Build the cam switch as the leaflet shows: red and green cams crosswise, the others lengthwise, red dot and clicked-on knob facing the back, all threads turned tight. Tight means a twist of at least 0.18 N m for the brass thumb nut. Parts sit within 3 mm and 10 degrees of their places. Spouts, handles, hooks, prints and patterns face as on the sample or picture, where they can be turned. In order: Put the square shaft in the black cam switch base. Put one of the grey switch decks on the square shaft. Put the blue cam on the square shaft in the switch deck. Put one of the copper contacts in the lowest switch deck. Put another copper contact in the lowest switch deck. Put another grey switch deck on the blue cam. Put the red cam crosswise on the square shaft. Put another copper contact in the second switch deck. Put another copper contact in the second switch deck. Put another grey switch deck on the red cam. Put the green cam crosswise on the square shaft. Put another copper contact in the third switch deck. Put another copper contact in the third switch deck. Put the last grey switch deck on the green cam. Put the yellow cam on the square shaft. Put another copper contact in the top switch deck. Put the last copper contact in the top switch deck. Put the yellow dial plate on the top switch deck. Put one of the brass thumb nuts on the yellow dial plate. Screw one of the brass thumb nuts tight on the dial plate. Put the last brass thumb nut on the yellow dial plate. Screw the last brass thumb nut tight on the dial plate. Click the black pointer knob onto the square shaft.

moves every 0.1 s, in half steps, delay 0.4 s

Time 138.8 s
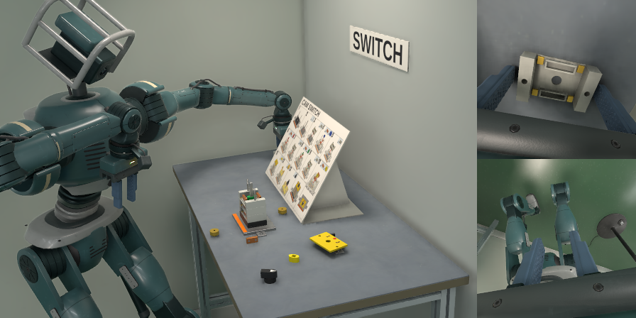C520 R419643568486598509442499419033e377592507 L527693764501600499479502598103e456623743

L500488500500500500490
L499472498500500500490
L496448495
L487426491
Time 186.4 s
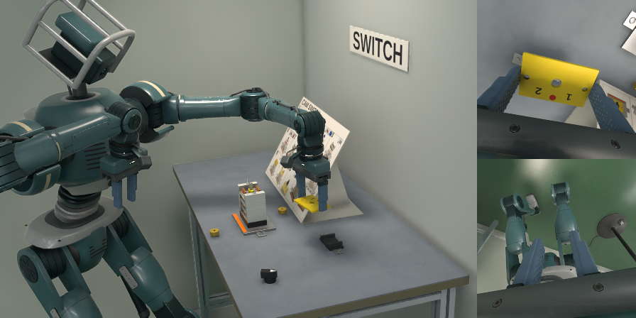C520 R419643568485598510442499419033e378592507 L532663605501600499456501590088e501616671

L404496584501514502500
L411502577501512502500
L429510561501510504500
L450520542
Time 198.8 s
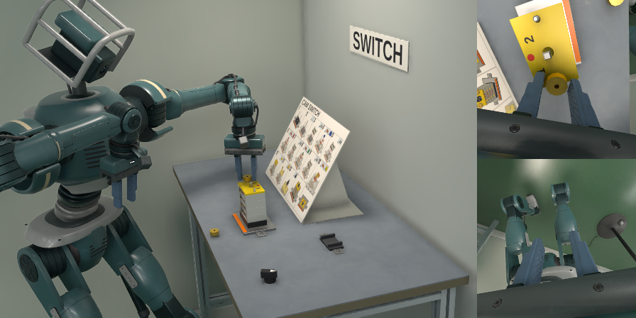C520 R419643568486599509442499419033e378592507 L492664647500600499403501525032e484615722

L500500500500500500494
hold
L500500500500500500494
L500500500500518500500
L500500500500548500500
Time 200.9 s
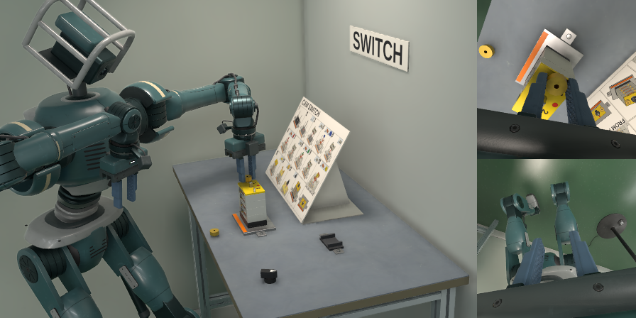C520 R419643568486598509442499418033e377592507 L492664647500600499587500549025e484615722

L501500502501612498500e502496499
L501500502499612498500
L501500502500610500500
L501500502500612500500
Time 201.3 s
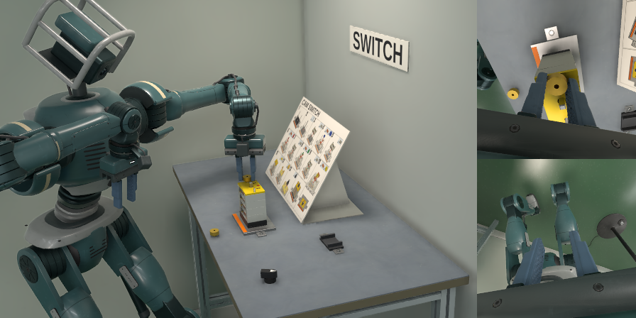C520 R419643568486599509442499419033e377592507 L492664647500600499598500481025e484615722

L500500500500612500500
L500500500500612500500
L500500500499610498500
L500500500499612498500e501496502
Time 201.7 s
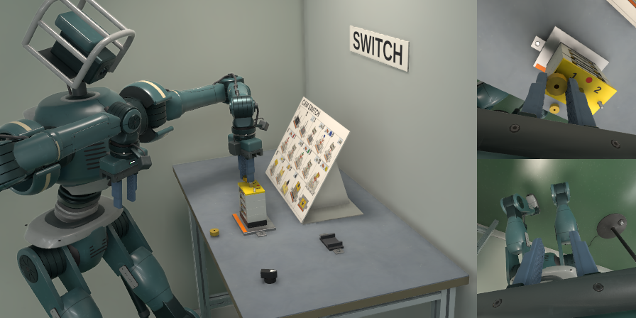C520 R419643568486598509442499419033e377592507 L492664647500600499555499416025e484615722

L500500500500612500500
L500500500502612499500
L500500500502604499500
L500500500500592500500
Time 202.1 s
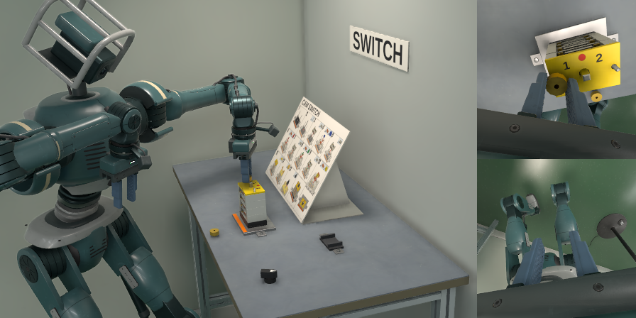C520 R419643568486598509442499419033e377592507 L492664647500600499469499405025e484616722

L500500500500566500500
L500500500500532500500
hold
hold
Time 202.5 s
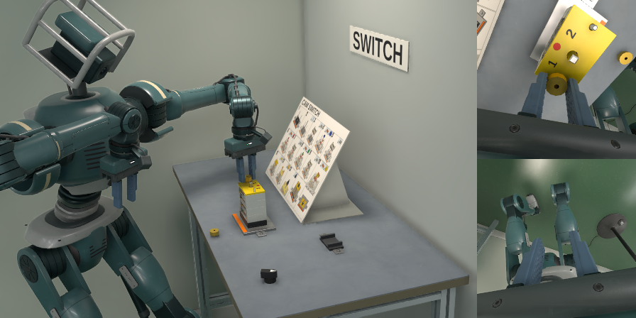C520 R419643568486598509442499419033e377592507 L492664647500600500412500453025e484616722

L500500500500500500510
L500500500500500500506
hold
hold
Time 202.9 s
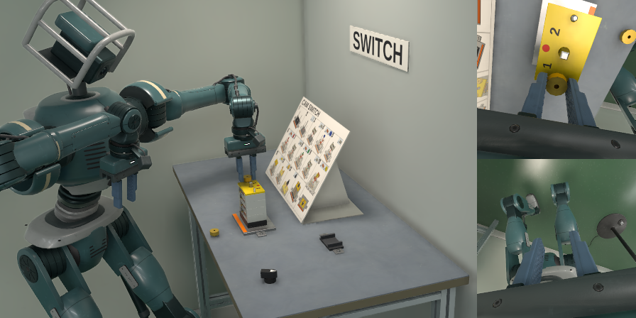C520 R419643568486598509442499419033e377592507 L492664647500600500404500473025e484616722

L500500500500496500500
L500500500500470500500
L500500500500438500500
Re500502500 L500500500500412500500e498494501
L500500500500396500500
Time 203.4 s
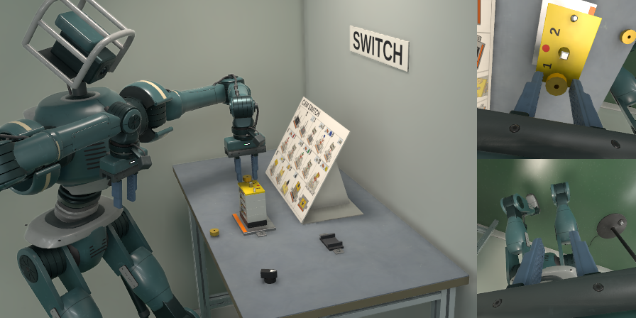C520 R419643568486598509442499419033e377592507 L492664647500600500404500473035e484616722

L500498500500390500500
L500500500500388500500
L500500500500388500500
L500500500500388500500
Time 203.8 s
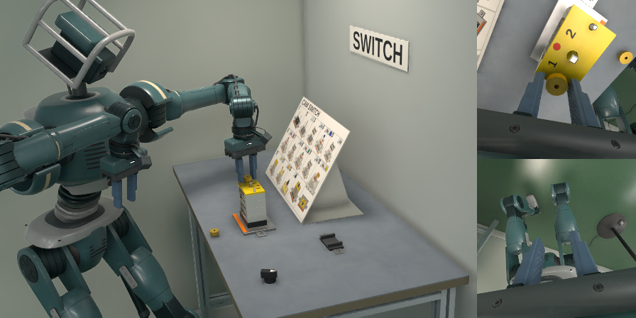C520 R419643568486599509442499418033e377592507 L492664647500600500421500439031e484615722

L500500500500390500500
L500500500500390500500
L500500500500388500500e501494502
L500500500500388500500
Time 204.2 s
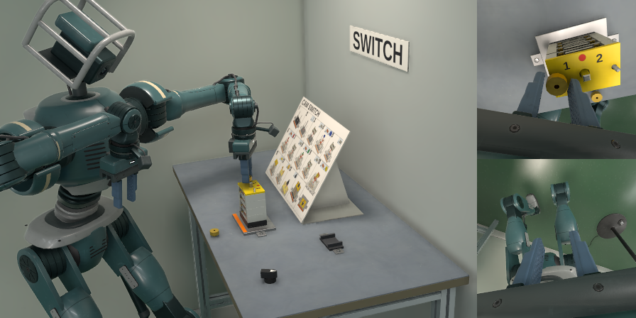C520 R419643568486598509442499419033e377592507 L492664647500600500489500401031e484615722

L500500500500388500500
L500502500500388500500
L500500500500388500500
L500500500498390501500
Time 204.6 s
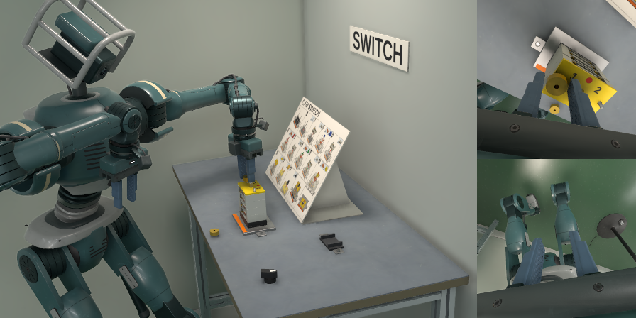C520 R419643568486598509442499419033e377592507 L492664647500600500555500416031e484615722

L500500500498390501500
Re498500501 L500500500500388500500e500494500
L500500500500388500500
L500498500500388500500
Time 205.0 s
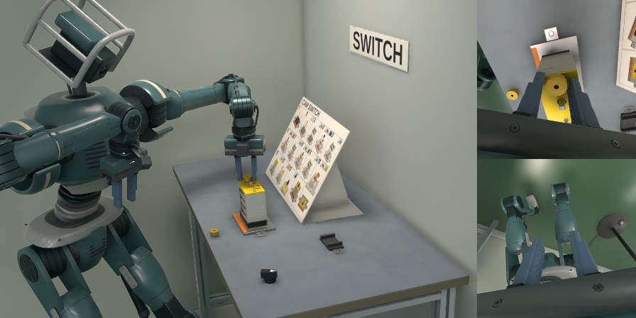C520 R419643568486598509442499418033e378592507 L492664647500600500600500491031e484615721

L500500500500388500500
L500500500500390500500
L500500500498390501500
L500500500498388501500
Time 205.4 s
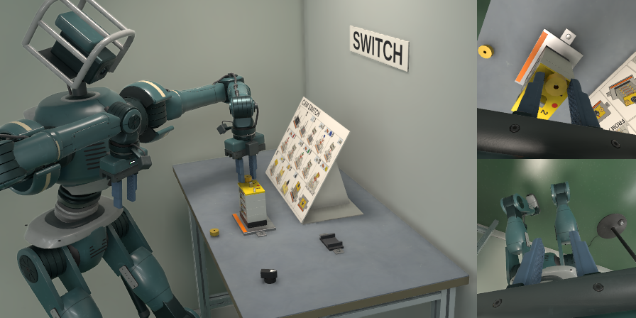C520 R419643568486598509442499419033e377592507 L492664647501600499576500565031e484615722

L500500500500388500500
L500500500500390500500e502496499
L500500500500388500500
L500500500498390501500
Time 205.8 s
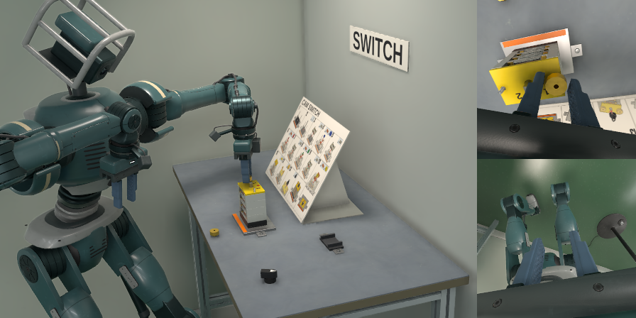C520 R419643568486599509442499419033e377592507 L492664647501600499506501600031e484615722

L500500500498400501500
L500500500500418500500
L500500500500452500500
L500500500500482500500
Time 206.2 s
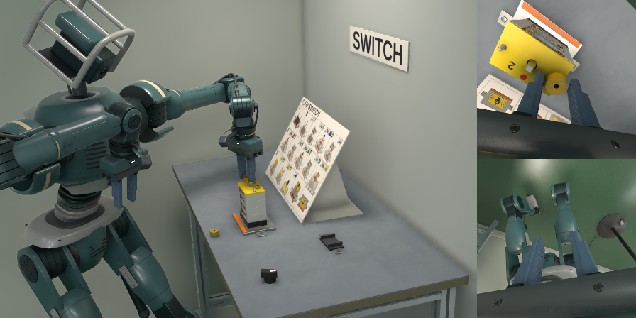C520 R419643568486599509442499418033e377591507 L492664647501600500433501574031e484615722

L500500500
L500500500500500500494
hold
L500500500500500500494
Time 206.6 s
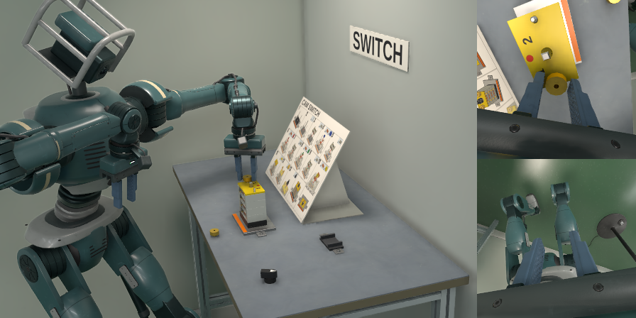C520 R419643568486598509442499418033e377591507 L492664647501600499403501526031e484615722

hold
L500500500500506500494
L500500500500532500500
L500500500500562500500
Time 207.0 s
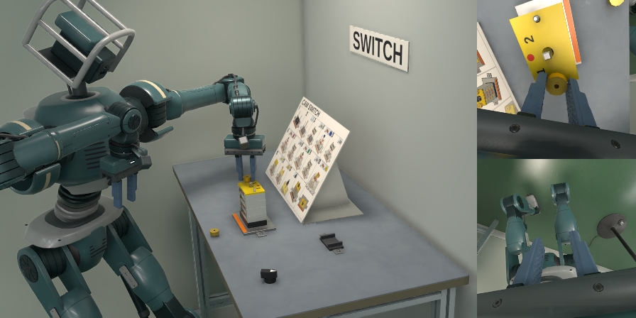C520 R419643568486598509442499419033e377591507 L492664647500600499403501524026e484615722

L500500500500588500500e501496502
L500500500500604500500
L500500500500610500500
L500500500500610500500
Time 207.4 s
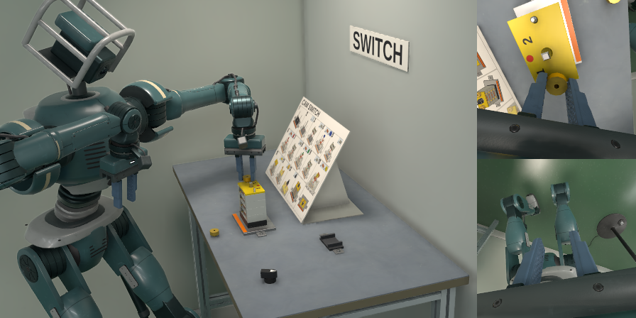C520 R419643568486599509442499419033e377591507 L492664647500600499406501533025e484615722

L500500500500610500500
L500500500500612500500
L500500500500612500500
Re498500501 L500500500499612498500e500494500
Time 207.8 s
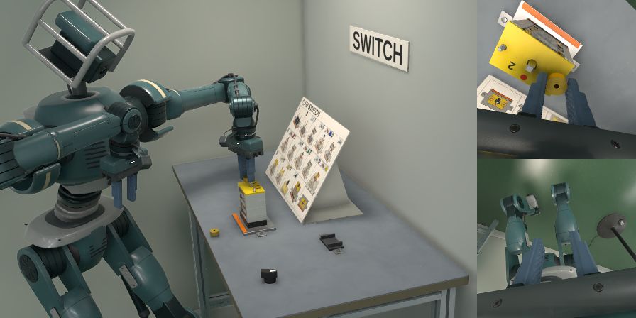C520 R419643568486599509442499419033e377591507 L492664647500600499449501586025e484615722

L500500500499612498500
L500500500502610499500
L501500502502612499500
L501500502500612500500
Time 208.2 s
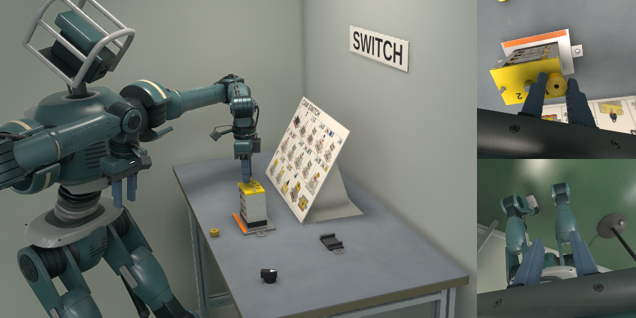C520 R419643568486598509442499419033e377591507 L492664647500600499525501597025e484616722

L501500502499612498500
L501500502499610498500
L501500502502612499500
L501500502502612499500e502496499
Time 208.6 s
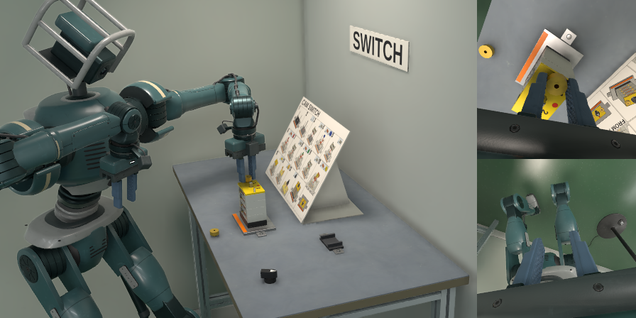C520 R419643568486598509442499419033e377591507 L492664647500600499587500549025e484615722

Re501508498 L501500502502612499500
L501500502500612500500
L501500502500612500500
L501500502499612498500e501496502
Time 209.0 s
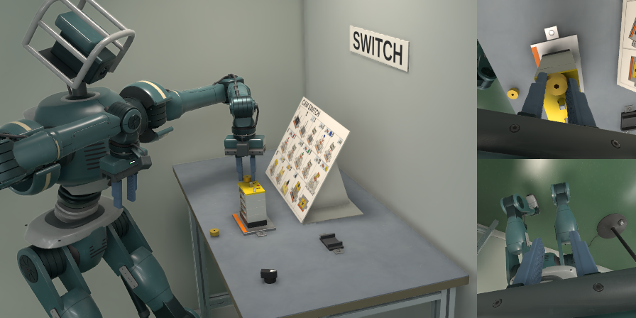C520 R419643568486599509442499419033e377591507 L492664647500600499596500472025e484616722

L501500502499612498500
L502500499499610498500
L500500500500612500500
L502500499500612500500
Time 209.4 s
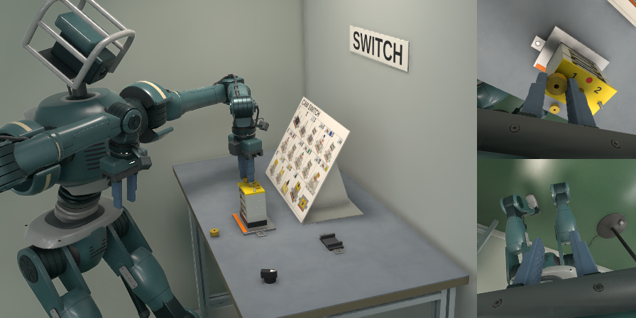C520 R419643568485598509442499419033e378592507 L492664647500600499547500412025e484616722

L500500500500612500500
L500500500499610498500e501496502
L500500500499600498500
L500500500500580500500
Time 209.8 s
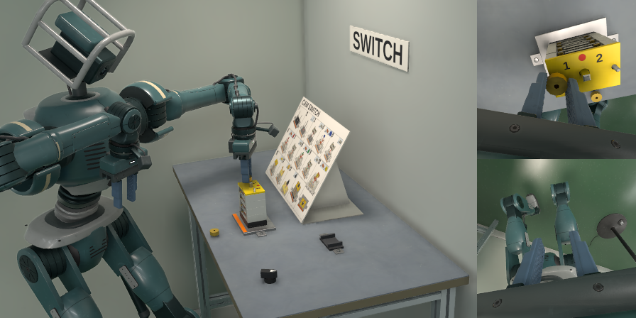C520 R419643568486598509442499419033e378592507 L492664647500600499469499405025e484616722

L500500500502548499500
hold
hold
hold
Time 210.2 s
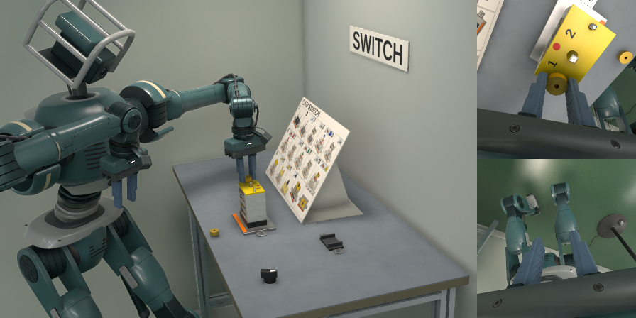C520 R419643568486599509442499419033e378592507 L492664647500600499411500453025e483615722

L500500500500500500510
L500500500500500500506
hold
hold
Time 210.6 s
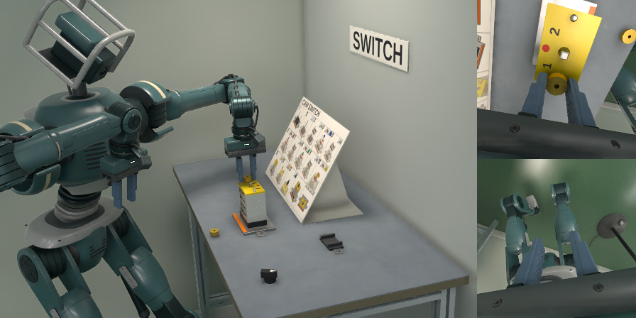C520 R419643568486598509442499418033e378592507 L492664647500600500404500473025e484615722

L500500500500482500500
L500500500500454500500
L500500500500424500500
L500500500500404500500
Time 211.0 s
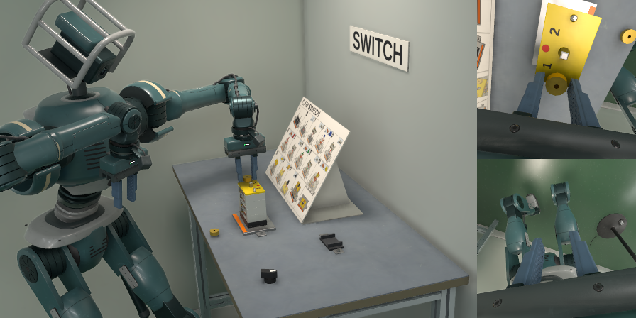C520 R419643568486598509442499419033e378592507 L492664647500600500404500473031e484615721

L500500500500392500500
L500500500500388500500e501494502
L500500500500388500500
L502500499499390498500
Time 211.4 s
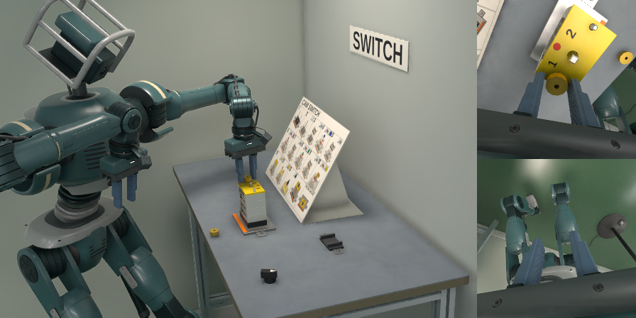C520 R419643568486598509442499419033e378592507 L492664647500600500421500439031e484616722

L500500500500388500500
L500500500500388500500
L500500500500388500500
L500500500500388500500
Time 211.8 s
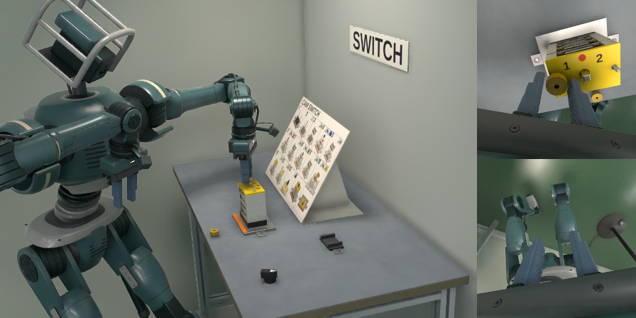C520 R419643568486599509442499419033e378592507 L492664647500600500488500401031e484615722

L500500500498390501500
L500500500498388501500e501494502
L500500500500388500500
L500500500500388500500
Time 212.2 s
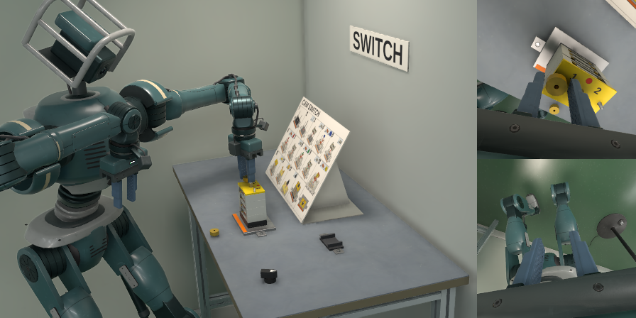C520 R419643568486598509442499419033e378592507 L492664647500600500563500423031e484615722

L500500500500388500500
L500500500500388500500
L500500500500388500500
L500500500498390501500
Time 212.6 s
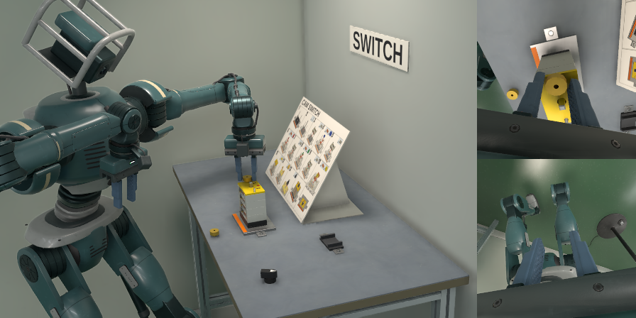C520 R419643568486598509442499419033e378592507 L492664647501600499600499491031e484615722

L500500500498390501500
Re498500501 L500500500500390500500e500494500
L500500500500388500500
L500498500498388501500
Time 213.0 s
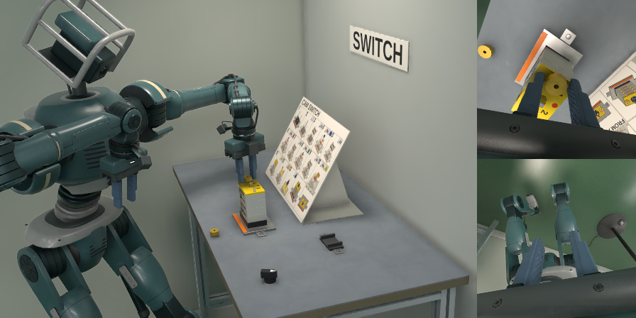C520 R419643568486598509442499419033e378592507 L492664647501600500582500558031e484615722

L500500500499388502500
L500500500501388502500
L500500500500388500500
L500500500500388500500
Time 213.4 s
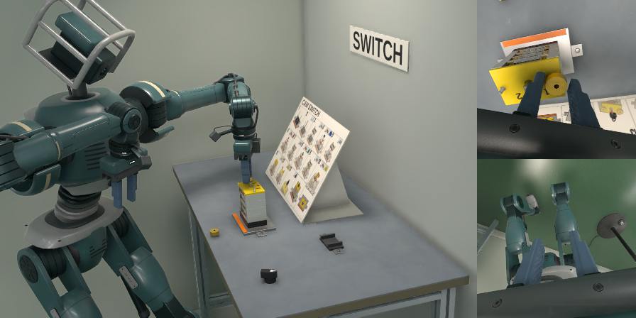C520 R419643568486598509442499419033e377592507 L492664647501600500506500600031e484615722

L500500500500396500500
L500500500500408500500e501494502
L500500500500434500500
L500500500500468500500
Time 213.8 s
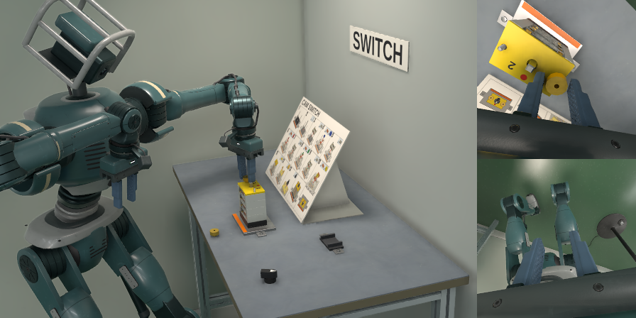C520 R419643568486598509442499419033e377592507 L492664647500600499432501574031e484615722

hold
hold
L500500500500502500494
hold
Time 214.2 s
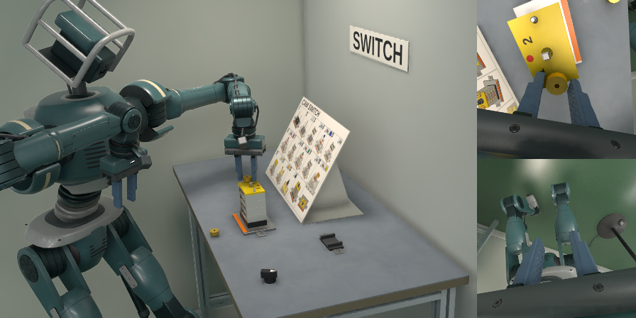C520 R419643568486599509442499418033e377591507 L492664647500600500403500526031e484615722

hold
L500500500500500500494
hold
hold
L500500500499516498500
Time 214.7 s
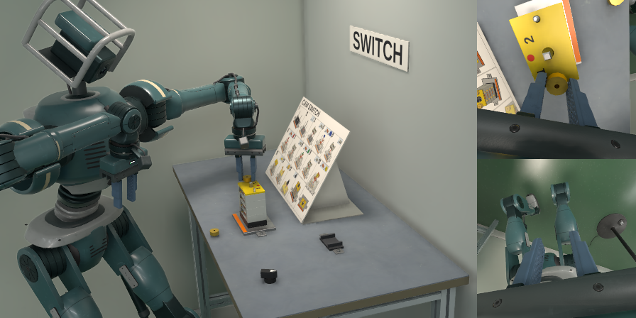C520 R419643568486598509442499418033e377592507 L492664647500600500403500525025e484615722

L500500500499546498494
L500500500500576500500
L500500500500598500500
L500500500500606500500
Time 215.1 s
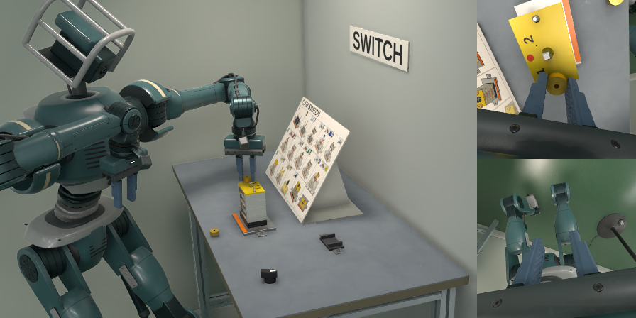C520 R419643568486599509442499419033e377592507 L492664647500600500403500525024e484615722

L500500500500610500500
L500500500500610500500
L500500500500612500500
Re498500501 L500500500500612500500e500494500
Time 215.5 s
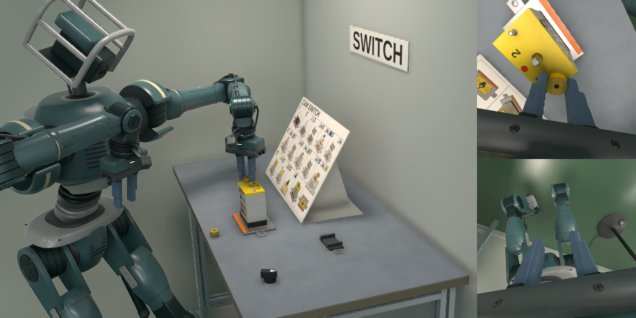C520 R419643568486599509442499419033e377592507 L492664647500600499426501567024e484615722

L500500500500612500500
L500500500500612500500
L500500500499610498500
L500500500499610498500
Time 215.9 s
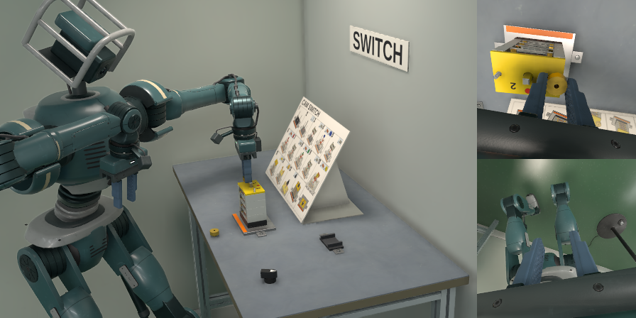C520 R419643568486598509442499419033e377592507 L492664647500600499496501600024e484616722

L501500502500612500500
L501500502502612499500
L501500502502612499500
L501500502502612499500e502496501
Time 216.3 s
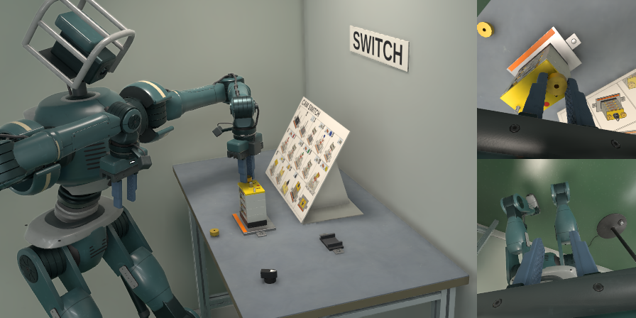C520 R419643568486598509442499419033e377591507 L492664647500600499561501579024e484615722

L501500502499612498500
L501500502499612498500
L501500502501612498500
L501500502501610498500
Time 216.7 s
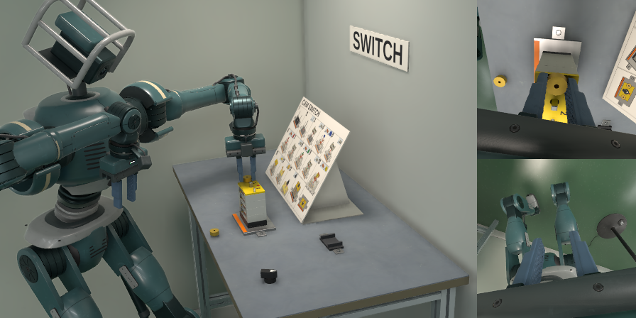C520 R419643568486598509442499419033e377592507 L492664647500600499600500501024e484616722

L501500502501610498500
L501500502500612500500
L502500501500612500500e501496502
L502500501500612500500
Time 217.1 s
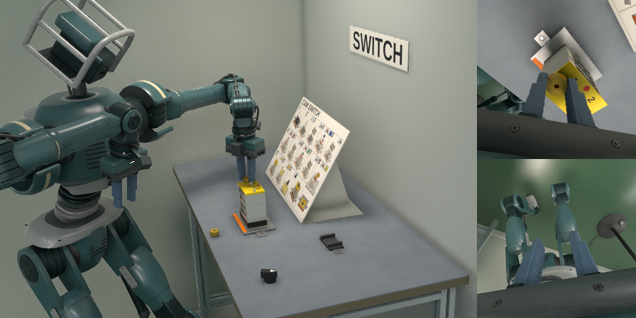C520 R419643568486598509442499418033e377591507 L492664647500600499570499429024e484615722

L502500499499610498500
L502500499499610498500
L502500499499612498500
L500500500499606498500
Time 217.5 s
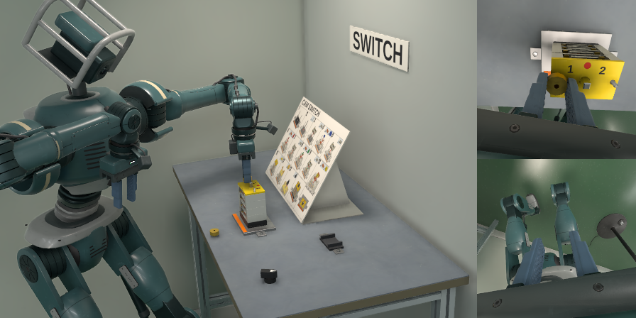C520 R419643568486599509442499418033e377591507 L492664647500600499498499400024e484615722

L500500500499592498500
L500500500500564500500
L500500500500532500500
hold
